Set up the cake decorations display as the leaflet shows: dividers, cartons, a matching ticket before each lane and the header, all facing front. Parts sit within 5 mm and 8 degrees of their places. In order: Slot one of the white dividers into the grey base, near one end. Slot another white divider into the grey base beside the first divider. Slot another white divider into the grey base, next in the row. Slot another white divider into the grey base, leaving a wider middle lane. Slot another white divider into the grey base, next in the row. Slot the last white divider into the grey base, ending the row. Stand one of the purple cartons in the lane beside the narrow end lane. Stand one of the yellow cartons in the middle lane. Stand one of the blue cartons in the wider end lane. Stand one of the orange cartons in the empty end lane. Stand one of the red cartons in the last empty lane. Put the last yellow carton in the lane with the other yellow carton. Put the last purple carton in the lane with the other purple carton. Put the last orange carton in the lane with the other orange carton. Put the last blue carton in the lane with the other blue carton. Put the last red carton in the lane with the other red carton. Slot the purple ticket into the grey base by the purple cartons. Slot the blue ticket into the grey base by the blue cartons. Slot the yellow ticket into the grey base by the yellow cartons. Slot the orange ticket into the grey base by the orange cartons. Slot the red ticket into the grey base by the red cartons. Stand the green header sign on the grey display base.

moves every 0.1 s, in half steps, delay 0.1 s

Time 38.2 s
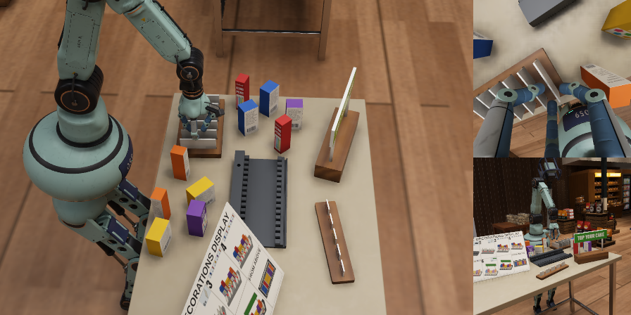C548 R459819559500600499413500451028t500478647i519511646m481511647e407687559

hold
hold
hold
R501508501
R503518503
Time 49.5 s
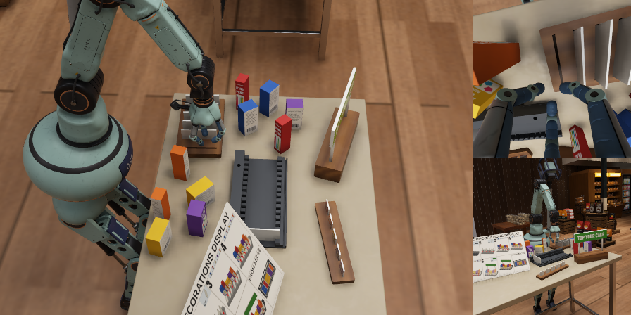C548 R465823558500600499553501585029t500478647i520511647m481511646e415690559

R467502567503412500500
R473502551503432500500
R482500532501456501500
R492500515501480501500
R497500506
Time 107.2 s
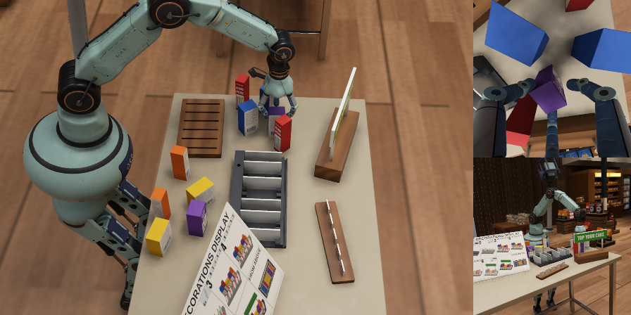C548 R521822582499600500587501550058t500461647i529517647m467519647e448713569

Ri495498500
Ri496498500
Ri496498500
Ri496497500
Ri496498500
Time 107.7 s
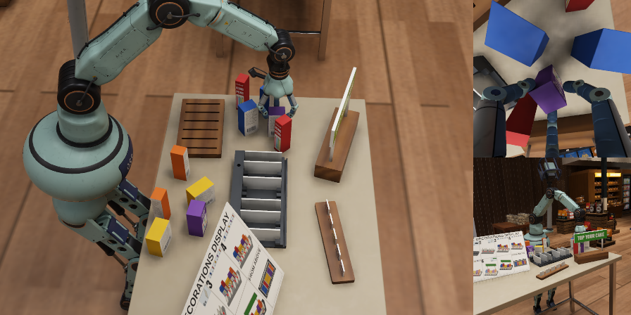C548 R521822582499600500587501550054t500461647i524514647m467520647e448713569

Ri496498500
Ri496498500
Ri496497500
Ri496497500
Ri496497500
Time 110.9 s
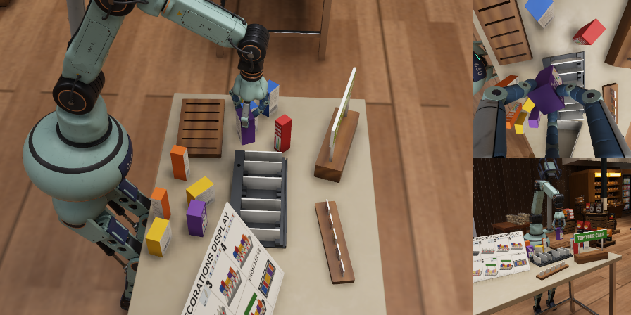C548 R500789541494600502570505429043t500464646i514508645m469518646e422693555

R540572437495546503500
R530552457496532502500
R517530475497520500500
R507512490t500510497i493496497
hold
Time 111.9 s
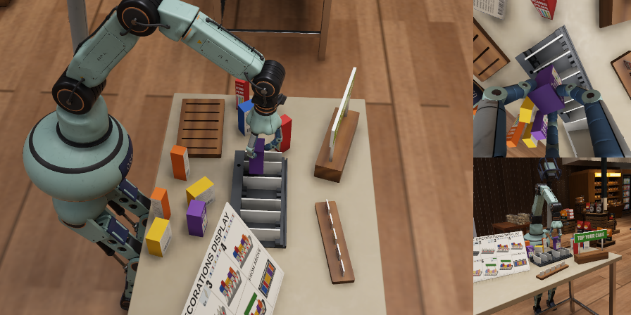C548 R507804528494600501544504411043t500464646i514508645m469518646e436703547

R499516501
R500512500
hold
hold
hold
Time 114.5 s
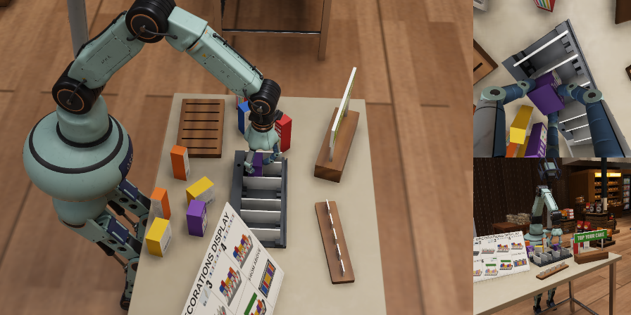C548 R506820528495600501545503411049t500461646i516510646m467520646e441707546

Rt500497500m495502500
Rt500502500m501499500
Rt500504500
Rm503498500
hold
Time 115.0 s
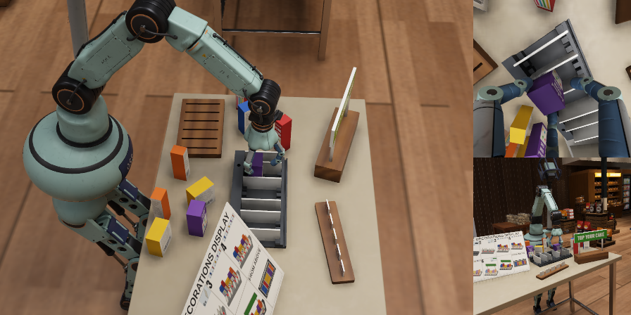C548 R506820528495600501545503411069t500458646i536521647m463522646e441707546

hold
R500492500
R499482499
R493464496500496500500t500504499i495497499m505497499
R481454491500490500500t500503500i498498500m503498500
R452460479501474499500t500504499i495497499m504497499
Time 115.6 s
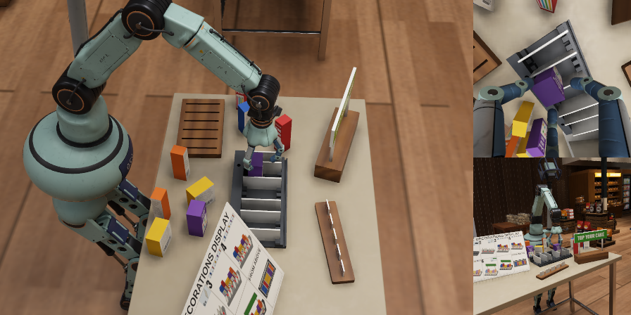C548 R504813527496600501548503412062t500461646i534519646m466520646e437704547

R420474466501456499500t500499501i500500501m500500501
R398490455501444496500t500500501
R387504449501438496500
R390522452500438497500
R403536459499440499500
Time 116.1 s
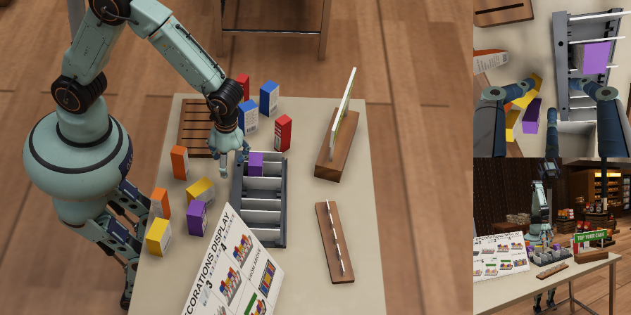C548 R481811517499600501582501443062t500461647i534519647m466520647e422694546

R429536468499454499500
R456528480500472500500
R478516491499486501500
hold
hold
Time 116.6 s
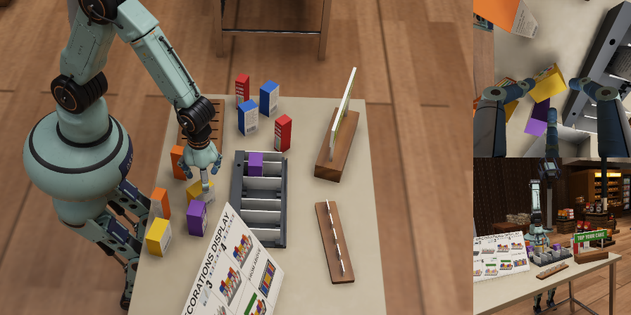C548 R466818511500600500595500470062t500461647i534519647m466520647e417692544

hold
R500510500
R500520500
R501528499
R500532500500498500500
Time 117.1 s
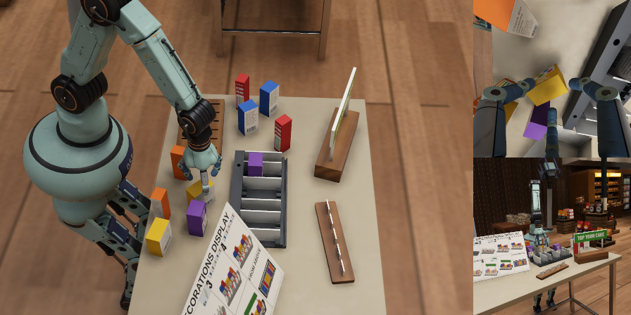C548 R467822510500600500595500470062t500461647i534519647m466520647e419694542

R500528500
R500516500
hold
R499502499
Rt500506500i495497500m505497500
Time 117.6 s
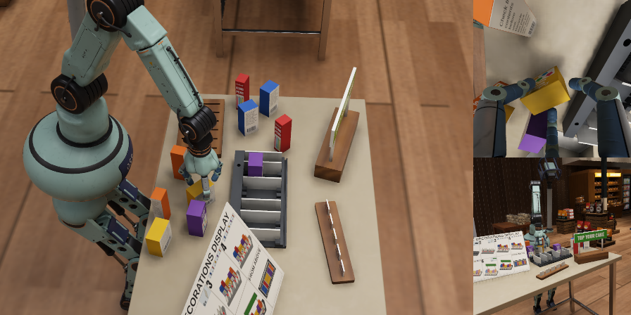C548 R467826510500600500596500471062t500461647i534519647m466520647e422695541

hold
Rt500506500i495497500m505497500
Rt500506500i495497500m505497500
Rt500506500i495497500m505497500
Rt500506500i495497500m505497500
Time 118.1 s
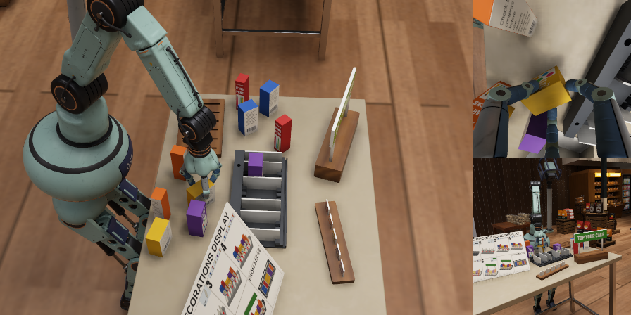C548 R466826510500600500596500471048t500469647i528516647m472516647e422695541

Rt500503499i497498499m503498499
Rt500506498i492496497m508495497
Rt500510496i487493495m513492495
Rt500511495i487492494m514492494
Rt500511496i488493495
Rm513491495
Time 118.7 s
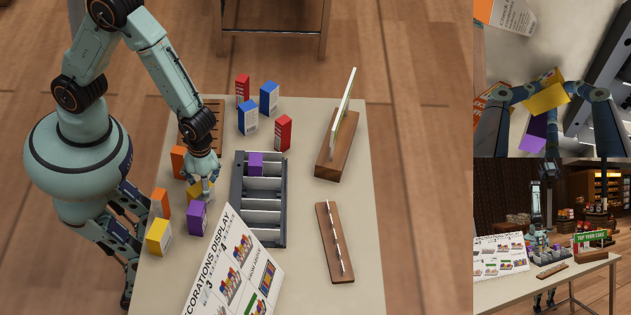C548 R466826510500600500596500471043t500471647i525514646m474516647e422695541

Ri492495497m511490495
hold
hold
R500492500
R500482500500502500500i491496497m510489495
R500462500500508500500
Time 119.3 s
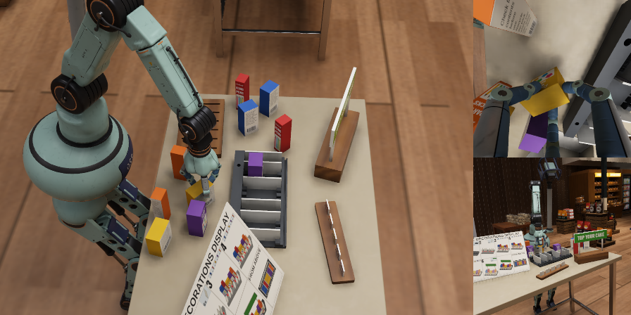C548 R466826510500600500596500471041t500471646i523513645m475516646e422695541

R501440501500518500500
R503422500500544500500
R508414494500568500500
R527432479501584501500
R549454463501594501500i493495497m511489495
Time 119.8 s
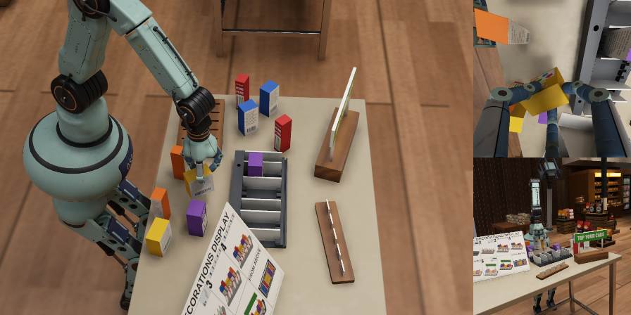C548 R468806509500600500577499436041t500471646i522514645m474515646e412689547

R571478448501598501500
R585494442501596501500
R592502445501596501500
R595502457501600501500
R595506484499598501500
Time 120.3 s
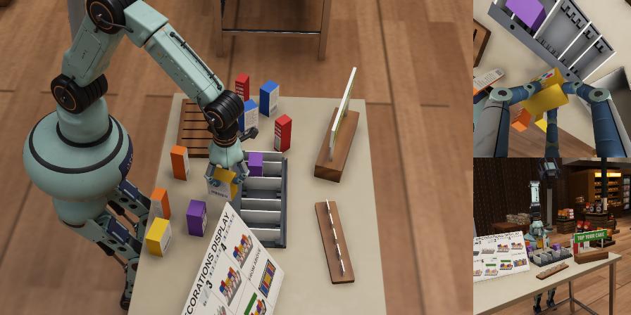C548 R489802496499600502495502400041t500471646i522513645m474515646e428700536

R595510508499598501500i494496498
R587516538499596501500
R571522556500592500500
R540520554500572500500
R508516539500548500500
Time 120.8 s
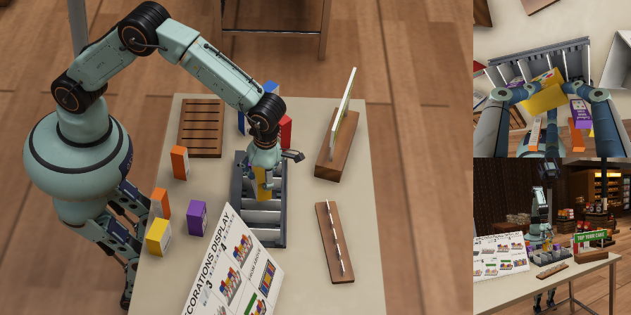C548 R510805501499600503423501436041t500471646i522513646m474515646e439709535

R476510521500526500500
R457506509
R462502503
R475500501i495496499m511488495
hold
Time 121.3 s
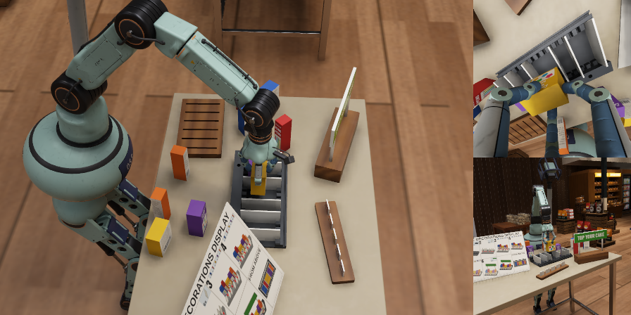C548 R505808507500600503410501455041t500471646i522513646m474515646e435705538

R496500499
hold
R500500500
hold
R500504500499498499500
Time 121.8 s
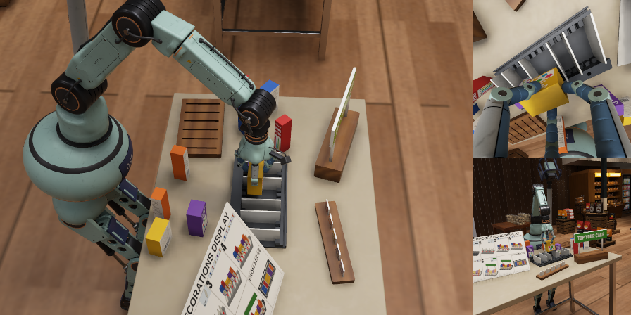C548 R504808507499600503411501455041t500471646i523513646m474515646e435704538

R499508499499494499500
R499512499t499510496i496496498m510488495
R499520499500496500500
R499532499
R499540499
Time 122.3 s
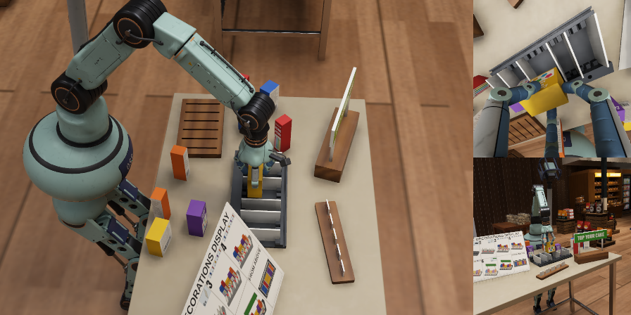C548 R503813507500600503412501452041t500471646i523513646m473514646e436706538

R497544500
R499544501
R497536500
R494526500
R497518500
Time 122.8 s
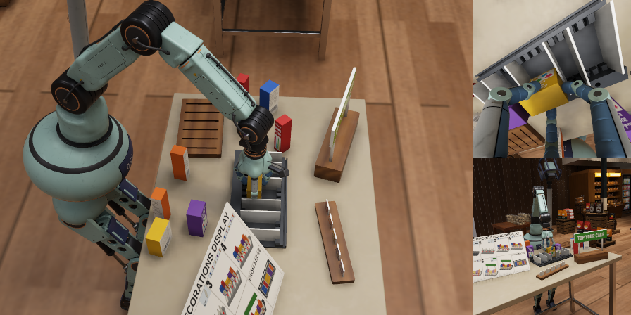C548 R502823507500600503412501452041t500471646i523513646m473514646e440709536

R499510501
R500504500
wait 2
R500502500t500506499i499498500m506494498
Rt500501500i500500501m501500500
Rt500498500i502501500m498501500
Rt500496500i503502500m496502500
Rt500496500i504502500
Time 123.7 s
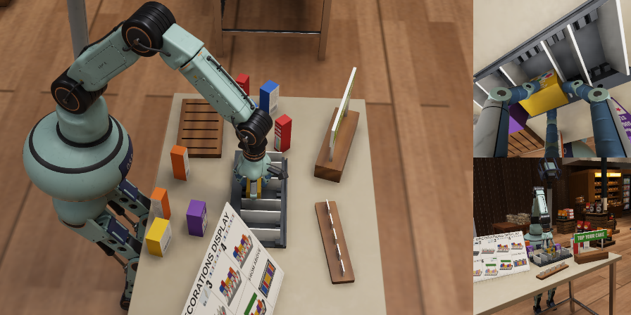C548 R502825507500600503412501452044t500469647i523513647m472515647e440710536

Ri503502500m497501500
Ri504503500m499501500
Ri504503500
hold
Rm500501500
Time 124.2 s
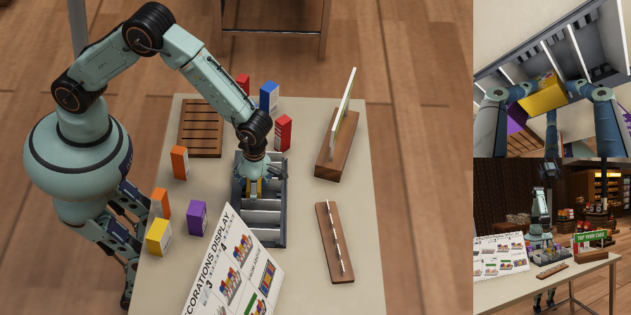C548 R502825507500600503412501452053t500465647i528516646m469517647e440710536

hold
hold
R500492500
R500482500t500494500i505503500m495503500
R499466504t500490500i509505500m492505500
R499454516
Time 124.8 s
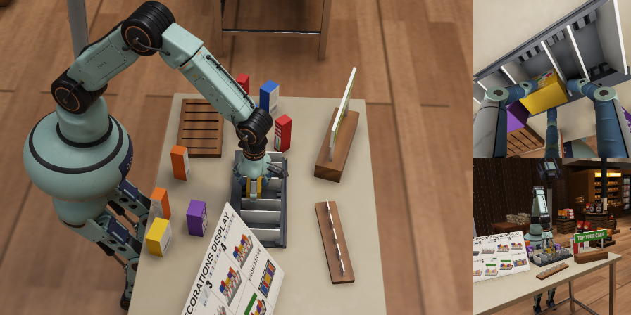C548 R502823507500600502412501452056t500464647i531518647m469518647e440709536

R498452544t500494500m495503500
R496458574499498501500
R493470598500484500500
R491482615500466500500
R491490618500442500500
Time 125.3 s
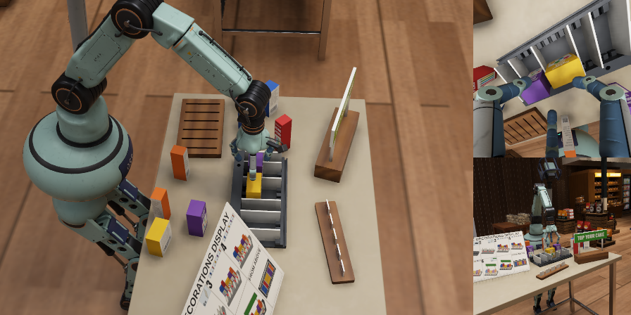C548 R501811525500600502417501445074t500455647i539522646m461522647e432700548

R492496619500422500500
R492500619501410499500
R492500619501406499500
R492500619501404499500
R492500617500408500500
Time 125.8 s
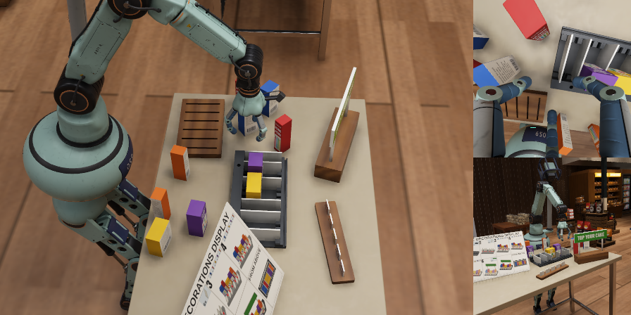C548 R499810555500600500472500404074t500455647i539522646m461522647e429697558

R493500612500410500500
R494500602500418500500
R494502573501442501500
R497502543503466500500
R498500520503484500500
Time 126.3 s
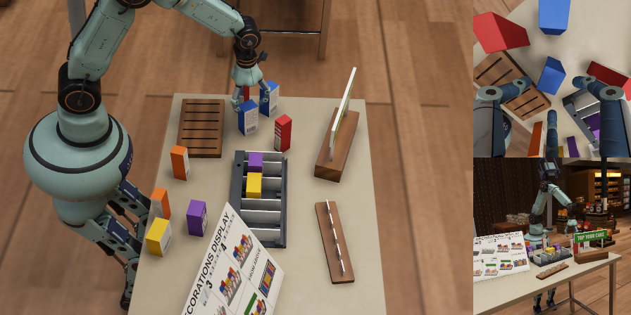C548 R497810583500600499546499411074t500455647i539522646m461522647e428697567

hold
hold
R501500499500500500500
R500502500
R500510500
R501520501
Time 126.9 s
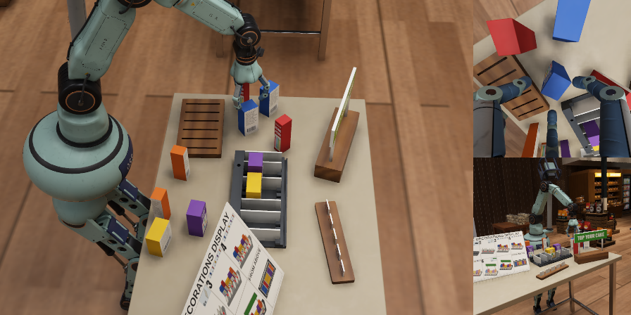C548 R497811585500600500552500415074t500455647i539522646m461522647e428697568

R503530500
R500534500
R500528500
R500518500
hold
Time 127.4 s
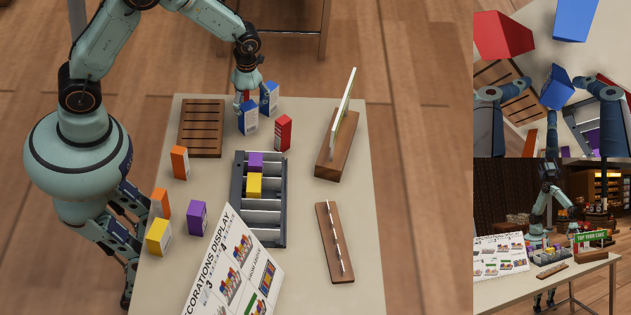C548 R497818585500600500552500415074t500455647i539522646m461522647e433700569

R500502500
Rt500505500i496498500m504497500
hold
Rt500505500i496498500m504498500
Rt500505500i496497500m504498500
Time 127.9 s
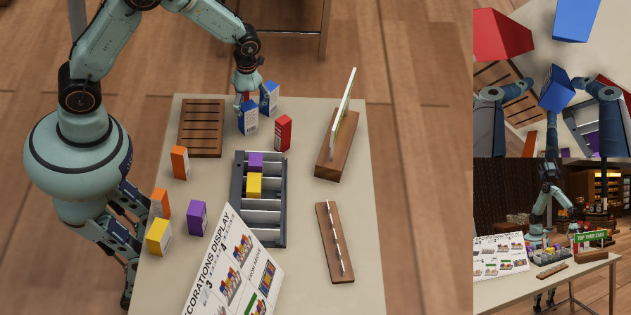C548 R497819585500600500552500415067t500459647i536521647m464520647e433700569

Rt500505500i496497500m504498500
Rt500505500i496497500m504498500
Rt500506500i496498500m504498500
Rt500506500i500501500m500501500
Rt500506500i500501500m500501500
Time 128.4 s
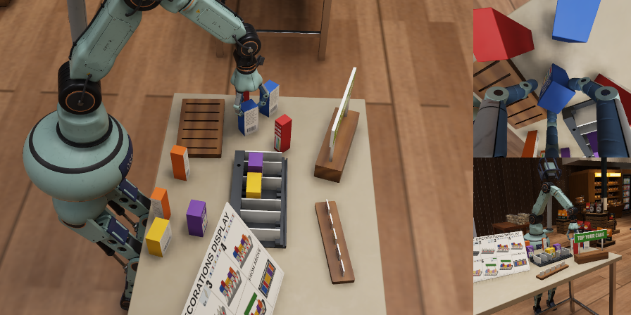C548 R497819585500600500552500415057t500466647i533518647m467518647e433700569

Rt500506500
Rt500506500
Rt500506500
Rt500506500
Rt500506500
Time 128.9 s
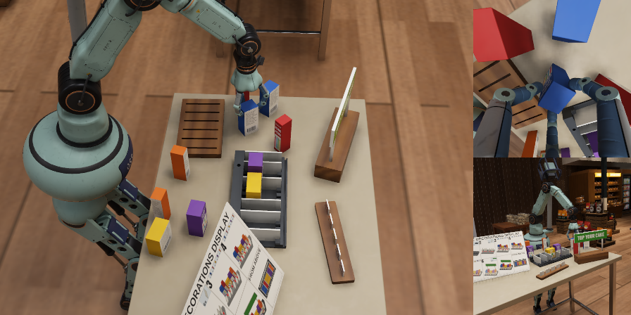C548 R497819585500600500552500415051t500476647i533519647m467519647e433700569

Rt500505500
Rt500506500
Rt500506500
Rt500503499i495497499m505497499
Rt500504497i490494497m510494497
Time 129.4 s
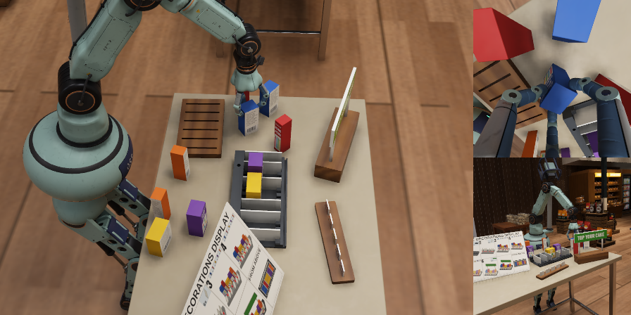C548 R497819585500600500552500415046t500484647i533519647m467519647e433700569

Rt500506495i485492495m515491495
Rt500507496i486493496m514493496
Ri487495497
Rm513495497
hold
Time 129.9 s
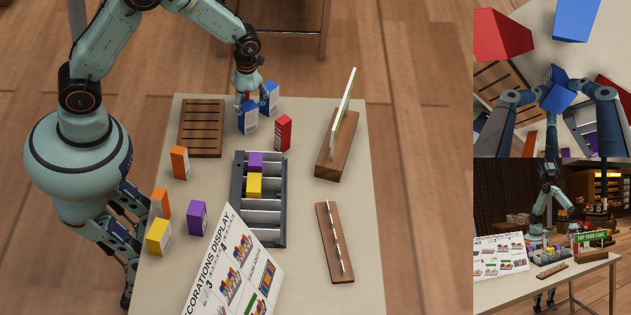C548 R497819585500600500552500415042t500484645i531517646m469517646e433700569

hold
R500492500
R500482500500502500500
R500464497501504501500t500505498i486495496m514495496
R501444490501510501500
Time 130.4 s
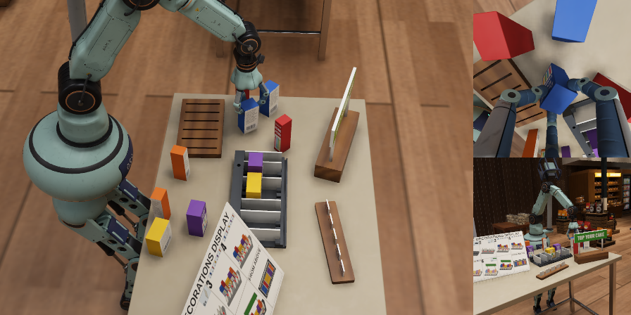C548 R497816585500600500551500414042t500484645i531517646m469517646e432699569

R502424477500524500500
R504408463499540501500
R504402447499552501500
R505412437500558503500
R507436417500562503500
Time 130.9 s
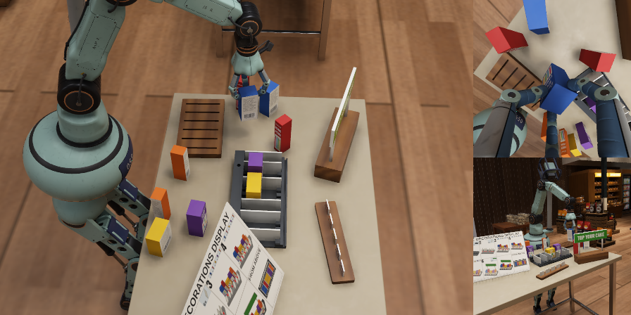C548 R498793575500600501520501402042t500484645i531517646m469517646e422693564

R509462398497562503500
R509484388497562503500
R511496380497562503500i486496496m515496496
R510500378497562503500
R509502376496562502500
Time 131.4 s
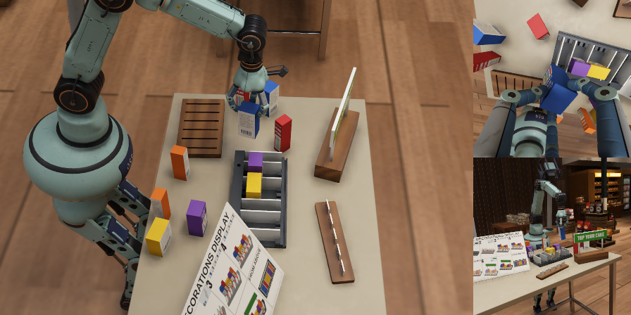C548 R500786546497600501461500408042t500484645i531517646m469518646e420692557

R509502376496560502500i485496496
R510502378496560502500t500504498
R510502378495560503500
R510504378495562503500
R511514383496562502500
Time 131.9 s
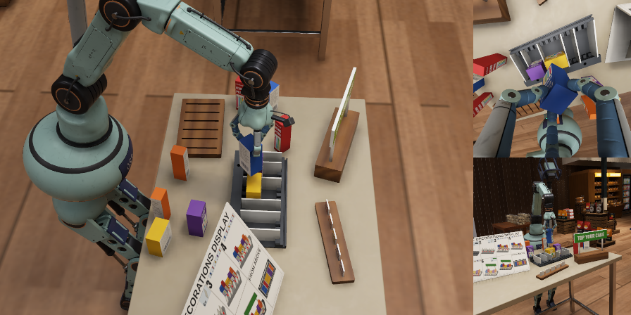C548 R503786509495600501413497450042t500484645i531518646m469518646e429699542

R508528389496560502500t500504499
R508550408496556502500
R506564425496552502500i485497496
R504556447496540502500
R504538469496524502500m515496496
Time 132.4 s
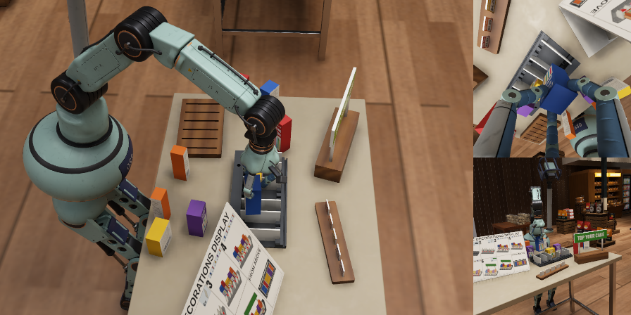C548 R504798485494600502400494499042t500484646i531518646m469518646e438711529

R502520486497512500500i486497496m514496496
Rt500503498
hold
Ri485496496m515496496
Rt500503499
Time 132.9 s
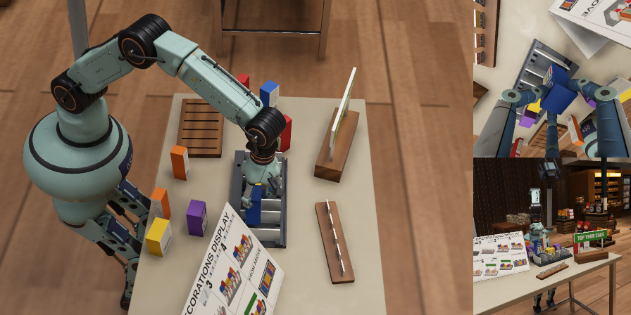C548 R505801483494600501400494505043t500484645i531518646m469518646e439712528

R500502500499498499500
R500506500m515497496
R500512500
R500518500
R500516500
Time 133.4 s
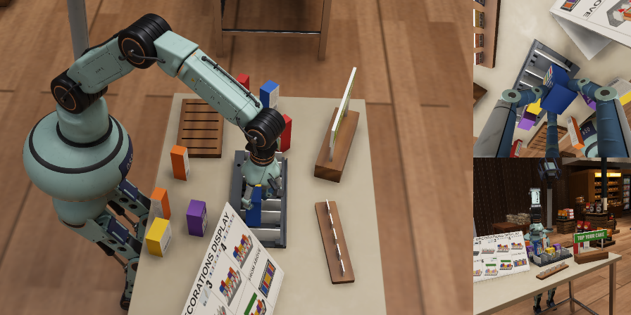C548 R505803483494600500400494504043t500484645i531518646m469518646e439712528

R500510500499500499500i485497496
R500504500
Rt500502499
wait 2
R500510500
R500520500
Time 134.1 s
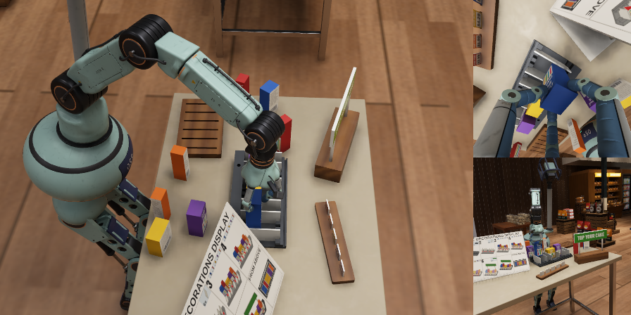C548 R505805483495600499400495504043t500484645i531518646m469518646e439712528

R500530500501500501500
R499538501
R497536500
R496530499500502500500
R494524500
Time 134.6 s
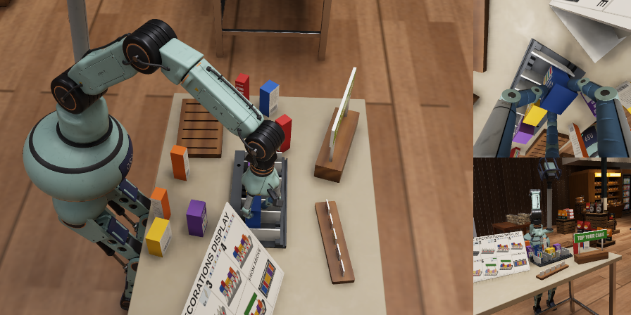C548 R505813483494600500400494504043t500484645i531518646m469518646e442715526

R497518500
R497510500
R500506500
R500504500
R500502500
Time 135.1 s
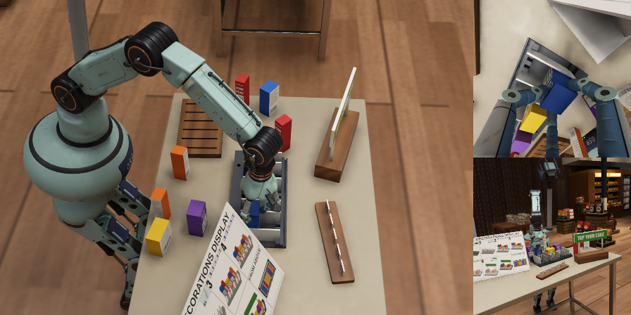C548 R504817483494600500400494505043t500484645i531518646m469518646e442716526

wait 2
Rt500501500i492498498m508498498
Rt500499500i499500500m501500500
Rt500498500i502501500m498501500
Rt500496500i503502500m497502500
Rt500483501i509505500m491505500
Rt500477501i513508500m487508500
Ri508505500m492505500
